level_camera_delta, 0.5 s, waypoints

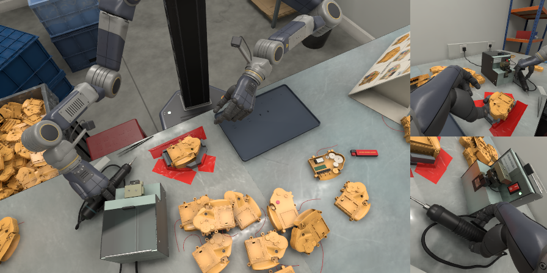R -325 706 233, -5 99 -12, 83 -2 -56, 37, tips 14 21 125, 23 73 126, 7 73 125, -10 43 56, -22 42 51. L 10 597 428, -70 67 -26, -2 34 94, 25, tips 15 -18 125, 15 -75 125, 6 -43 74, -10 -41 67, -21 -39 60. Base. Camera 738, -4 86 51, 100 4 0

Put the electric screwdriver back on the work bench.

R506507497501500502485t502515497i500495499m499493498r500500500l500500500 L501500499500500500501t500500500i500500501m500500500r500500500l500500500 B501500501
